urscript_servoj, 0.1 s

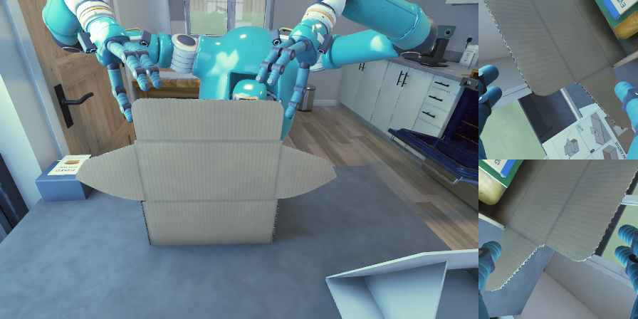R joints 78 90 -41 104 108 -69 -3, 516 -274 351, 47 44 -76, 57 50 64, 116, tips 0 -67 145, 12 66 146, -12 66 146. L joints 106 53 -60 102 87 -69 33, 521 -11 362, 46 -47 -76, -55 52 -65, 116, tips 0 67 146, 12 -66 147, -12 -66 147. Torso joints 474. Base. Camera 988 -137 498, -86 10 -50, 9 100 4
servoj([1.3692, 1.5630, -0.7192, 1.8153, 1.8934, -1.2028, -0.0608]) # right
rq_move(20) # right
set_thumb([0.000, -0.067, 0.145]) # right
set_index([0.012, 0.066, 0.146]) # right
set_middle([-0.012, 0.066, 0.146]) # right
servoj([1.8469, 0.9267, -1.0525, 1.7846, 1.5204, -1.2059, 0.5764]) # left
rq_move(21) # left
set_thumb([0.000, 0.067, 0.146]) # left
set_index([0.012, -0.066, 0.147]) # left
set_middle([-0.012, -0.066, 0.147]) # left
set_torso([0.474])
set_base([0.000, 0.000, 0.0000])

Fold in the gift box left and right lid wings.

servoj([1.3493, 1.4931, -0.7509, 1.8004, 1.8351, -1.1637, -0.0635]) # right
servoj([1.8211, 0.8716, -1.0993, 1.7348, 1.4785, -1.1503, 0.5540]) # left
rq_move(20) # left
set_thumb([0.000, 0.067, 0.145]) # left
set_middle([-0.012, -0.067, 0.146]) # left
set_base([0.000, 0.000, 0.0004])
